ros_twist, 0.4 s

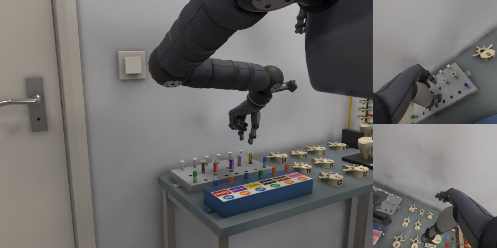R 529 -205 437, 0 0 -100, 100 0 0, 96, tips 15 -12 123, 21 106 124, 4 106 125, -13 107 122, -28 104 102. L 559 -12 107, 4 2 -100, -99 -16 -4, 16, tips 15 -26 124, 15 -69 126, 6 -44 74, -10 -40 66, -21 -39 60. Camera -328 466 367, 93 -30 -21, -31 -95 -2

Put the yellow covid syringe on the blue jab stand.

right_twist: {linear: {x: 0.000, y: 0.000, z: 0.000}, angular: {x: 0.00, y: 0.00, z: 0.00}}
right_gripper: {position: 0.096}
right_thumb: {thumb_x: 0.000, thumb_y: 0.000, thumb_z: 0.000}
right_index: {index_x: 0.000, index_y: 0.000, index_z: 0.000}
right_middle: {middle_x: 0.000, middle_y: 0.000, middle_z: 0.000}
right_ring: {ring_x: 0.000, ring_y: 0.000, ring_z: 0.000}
right_little: {little_x: 0.000, little_y: 0.000, little_z: 0.000}
left_twist: {linear: {x: 0.118, y: -0.103, z: -0.087}, angular: {x: -0.01, y: -0.02, z: 0.01}}
left_gripper: {position: 0.016}
left_thumb: {thumb_x: 0.000, thumb_y: 0.000, thumb_z: 0.000}
left_index: {index_x: 0.000, index_y: 0.000, index_z: 0.000}
left_middle: {middle_x: 0.000, middle_y: 0.000, middle_z: 0.000}
left_ring: {ring_x: 0.000, ring_y: 0.000, ring_z: 0.000}
left_little: {little_x: 0.000, little_y: 0.000, little_z: 0.000}
